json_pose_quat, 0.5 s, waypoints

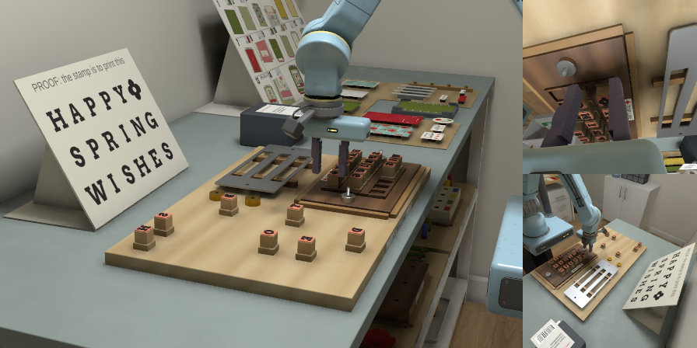R 479 60 903, -1 0 -100, 100 -1 -1, 32. Camera 135 1246 1287, 34 -89 -31, -93 -36 2
{"arm": {"position": [0.479, 0.060, 0.903], "rotation": [0.002, -0.710, -0.704, 0.002], "gripper": 0.032}}

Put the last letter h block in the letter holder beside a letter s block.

{"arm": {"position": [0.583, 0.222, 0.903], "rotation": [0.001, -0.709, -0.705, 0.001]}}
